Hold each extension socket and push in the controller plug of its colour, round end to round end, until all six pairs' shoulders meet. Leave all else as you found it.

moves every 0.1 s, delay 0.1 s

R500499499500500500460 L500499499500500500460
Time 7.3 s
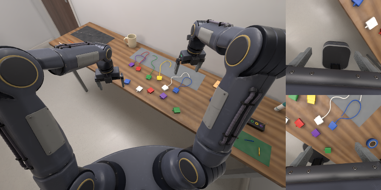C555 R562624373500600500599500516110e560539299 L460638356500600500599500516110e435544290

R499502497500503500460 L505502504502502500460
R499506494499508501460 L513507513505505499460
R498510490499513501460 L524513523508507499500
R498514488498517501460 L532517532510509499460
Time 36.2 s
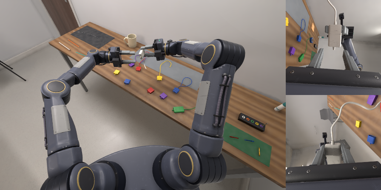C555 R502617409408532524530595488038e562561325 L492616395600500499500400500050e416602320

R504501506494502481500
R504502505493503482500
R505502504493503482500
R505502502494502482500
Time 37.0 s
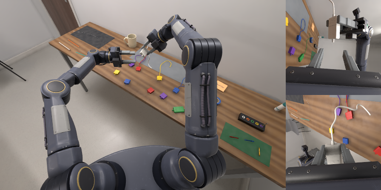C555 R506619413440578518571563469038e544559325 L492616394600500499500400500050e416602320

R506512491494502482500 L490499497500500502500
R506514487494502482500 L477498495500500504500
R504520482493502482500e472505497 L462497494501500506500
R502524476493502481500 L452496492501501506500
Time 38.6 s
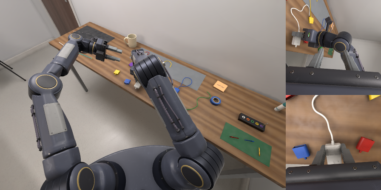C555 R497672391502600499589498454038e508576323 L474612393594533496533406495050e416589317

R499508497 L517498502500500504500
R500502498 L507498499500500502500
hold
L500499498
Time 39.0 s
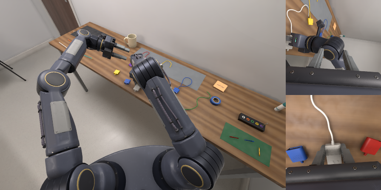C555 R496676390502600499589498454038e507578324 L482612395592538495538408495050e421588319

hold
hold
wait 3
L501500498
L502500498
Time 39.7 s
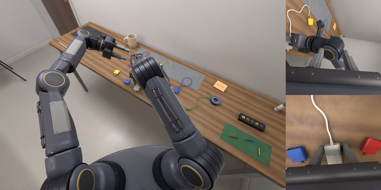C555 R496676390502600499589498454050e507578324 L482612395592538496538408495050e421587318

hold
hold
hold
R501489499 L487499491
R501480501e499494495 L473499484
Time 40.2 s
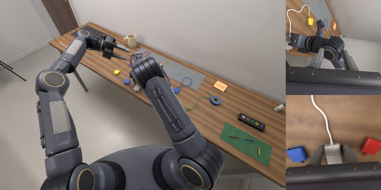C555 R496676390502600499589498454050e507578324 L482612394592538496538408495050e421587318

R500476508504498499500 L460499476
R499480519508495498500 L458499471
R500488531512493497500 L465499470
R500495539514492496500 L478500472
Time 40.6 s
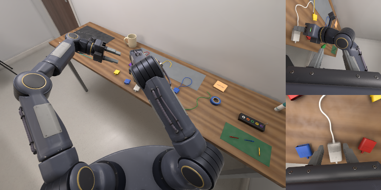C555 R496668394503600505590499457050e507575322 L468612386592538496538408495050e408582310

R500499542515492495500 L494500476
R500498544516492495500 L505500478
R499498544516491496500 L511499483
R500498544516491496500 L510499488
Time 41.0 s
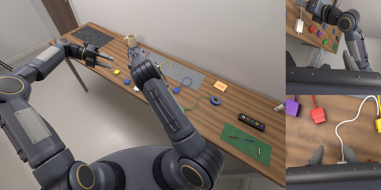C555 R495667411508596525595501467050e506581324 L463613376592538496538408495050e401576301

R500499544516491496500 L507499494
R500498542516492496500
R500498534514493497500
R500498524511494497500 L501499498
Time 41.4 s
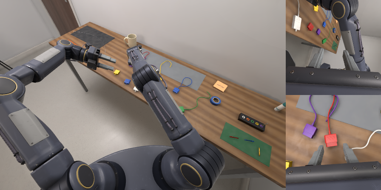C555 R494667429509588546598501480050e506591329 L466612373592538496538408495050e400574299

R500498512 L501499498
hold
R501500499501500500500
hold
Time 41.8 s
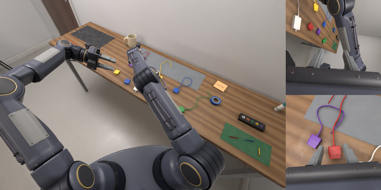C555 R494666436509583555599500485050e507595330 L465612373592538496538408495050e400574299

R501499499
hold
hold
hold
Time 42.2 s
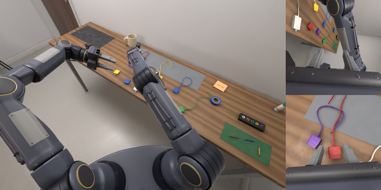C555 R494666436509583555599500485050e507595330 L465612373592538496538408495050e400574299

hold
R502499498
L502499500
hold
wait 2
